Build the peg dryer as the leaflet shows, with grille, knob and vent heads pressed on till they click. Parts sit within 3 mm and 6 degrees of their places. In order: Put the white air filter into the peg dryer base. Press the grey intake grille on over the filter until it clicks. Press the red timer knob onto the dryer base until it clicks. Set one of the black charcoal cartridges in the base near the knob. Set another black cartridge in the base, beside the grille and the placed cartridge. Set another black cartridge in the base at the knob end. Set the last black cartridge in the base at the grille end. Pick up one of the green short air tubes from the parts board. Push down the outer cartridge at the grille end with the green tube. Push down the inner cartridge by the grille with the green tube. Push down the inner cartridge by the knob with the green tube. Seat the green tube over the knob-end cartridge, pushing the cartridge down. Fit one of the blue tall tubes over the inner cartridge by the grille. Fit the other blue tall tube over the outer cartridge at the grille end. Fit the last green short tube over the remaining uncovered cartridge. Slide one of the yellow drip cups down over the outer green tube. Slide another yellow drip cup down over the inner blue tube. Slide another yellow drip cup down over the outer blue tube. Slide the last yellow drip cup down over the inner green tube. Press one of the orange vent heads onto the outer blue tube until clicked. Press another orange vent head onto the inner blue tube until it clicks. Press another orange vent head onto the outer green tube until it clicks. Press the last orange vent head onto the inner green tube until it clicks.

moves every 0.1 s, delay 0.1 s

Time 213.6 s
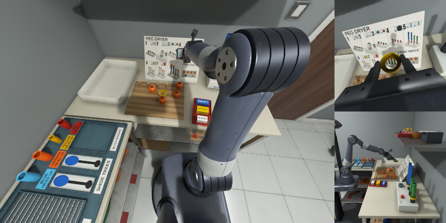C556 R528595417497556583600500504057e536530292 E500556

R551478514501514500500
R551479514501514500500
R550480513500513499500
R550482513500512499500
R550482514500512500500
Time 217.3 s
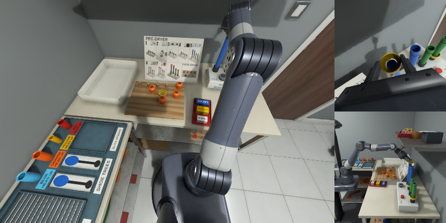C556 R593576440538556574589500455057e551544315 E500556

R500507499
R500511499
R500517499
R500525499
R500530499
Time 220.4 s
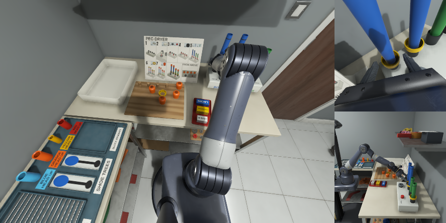C556 R589627434537556574589500455072e551549321 E500556

R474500483500493501500
R478501488501491502500
R483502492500491503500
R486502493500491502500
R487501493500492501500
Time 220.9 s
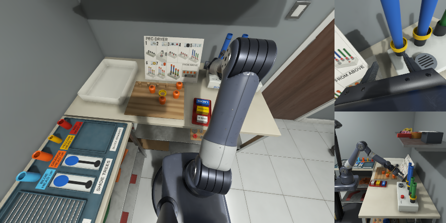C556 R577628428524556579595503469072e549544316 E500556

R480502489499492500500
R469504483498490498500
R460506479497489498500
R454508477497488498500
R451509476497489499500
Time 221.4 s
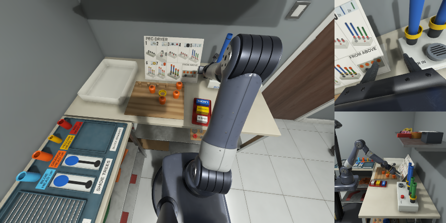C556 R560630419511559580599499487072e544540310 E500556

R449510474497490501500
R449510474498490502500
R449510475498491502500
R447511475497491503500
R450510475497492503500
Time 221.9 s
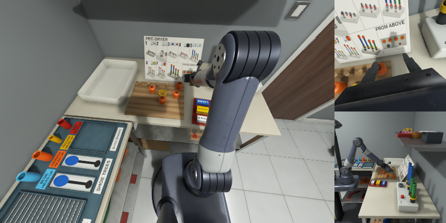C556 R535635407496563578600502504072e538536305 E500556

R463508481498495502500
R478505489499498500500
R487503493
R489502494500501499500
R489502494500501498500
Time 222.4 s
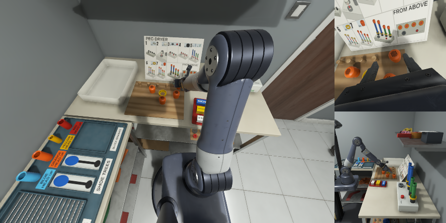C556 R520638400490565575599504510072e533535303 E500556

R489502494499501498500
R490502494499501498500
R490502494499501498500
R486503492499501498500
R473505486499499499500
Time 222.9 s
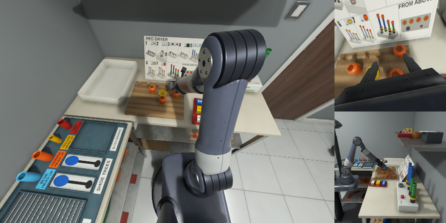C556 R512640397494566575600500509072e528535302 E500556

R461508480498496500500
R461508480498496500500
R468506484499496500500
R477504488499497500500
R485502492499498500500
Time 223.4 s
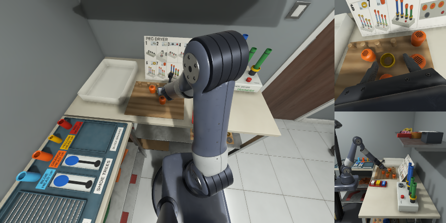C556 R494644388489568572599500515072e520536300 E500556

R492501496
hold
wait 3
R501499500
R502499500
hold
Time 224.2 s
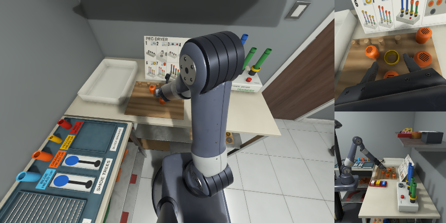C556 R492644387488568572599500516072e520536300 E500556

hold
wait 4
R499509506
R498519512
R498525516
R498523515
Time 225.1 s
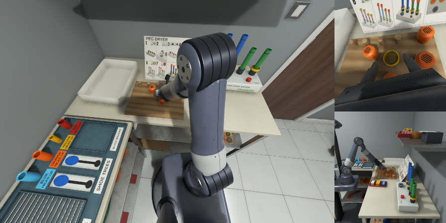C556 R492649391489568572599500516072e517540307 E500556

R498519513
R499514509
R500507504
hold
hold
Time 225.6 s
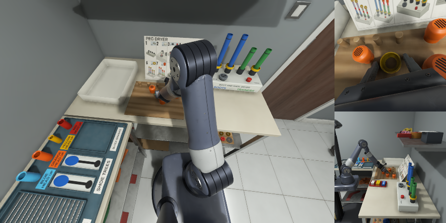C556 R491658396489569572599500516072e515545314 E500556

hold
hold
R501499499501500500495
hold
R500499500500500501495
hold
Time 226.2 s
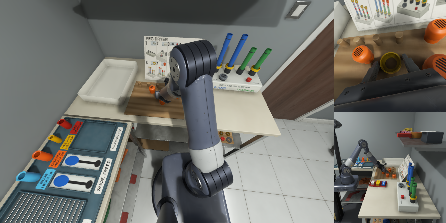C556 R491657396489568573599500516063e515545314 E500556

R501499499500500500495
hold
R501499499500500500495
hold
R501500500500500500495
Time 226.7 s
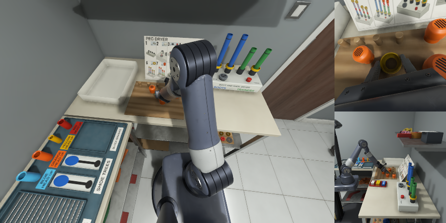C556 R491657396488568572599500516057e515545314 E500556

hold
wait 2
R502490499
R506479500
R517473501
R527474502
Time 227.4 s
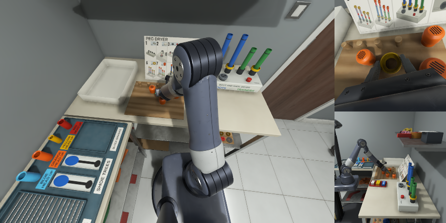C556 R493652396488568572599500516057e516543311 E500556

R533477503500501500500
R536478503
R541478504
R546478504
R549478504500501500500
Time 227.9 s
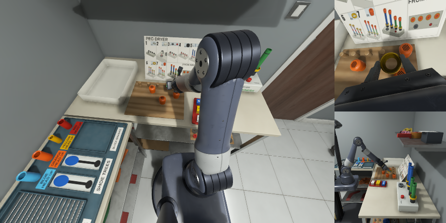C556 R514638398489568572599500515057e530535302 E500556

R551478505
R551479506500503500500
R551480505500505500500
R552479505500508500500
R551479506500509500500
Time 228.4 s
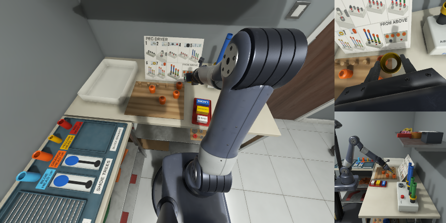C556 R539628401493568573599500510057e539532296 E500556

R552479507500510500500
R551479508500511500500
R551479508500512500500
R551479508500512500500
R552479509500512500500
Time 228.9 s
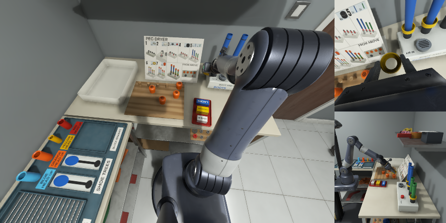C556 R570615406509569572599501488057e546532294 E500556

R551479510501511499500
R551479511501511499500
R549479511500510500500
R550478512500510500500
R550478513500510500500
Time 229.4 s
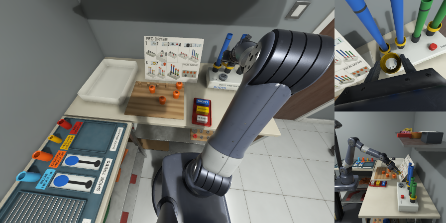C556 R597604412523569569595501468057e553535299 E500556

R549479515500509500500
R548479516500508499500
R546480518501507499500
R545479520501507500500
R539482523500505500500
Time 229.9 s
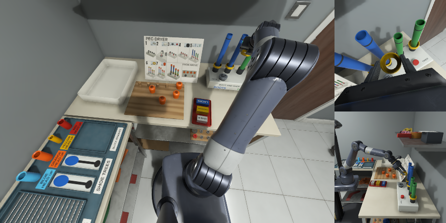C556 R623593422533569565589501454057e564544310 E500556

R534484526500504499500
R527490525501503499500
R522495522
R514502514501501500500
R507508507
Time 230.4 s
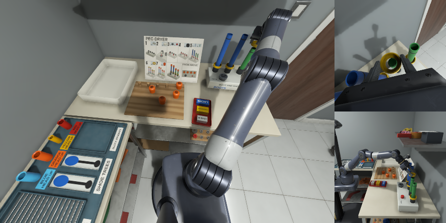C556 R637590434536569563587500450057e574563325 E500556

R502505502
R500500500
hold
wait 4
R498498498
hold
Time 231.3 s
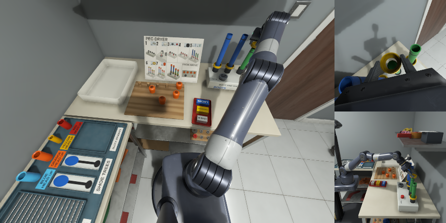C556 R638591435536569563587501450057e575565326 E500556

hold
hold
hold
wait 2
R500503498
R500507497
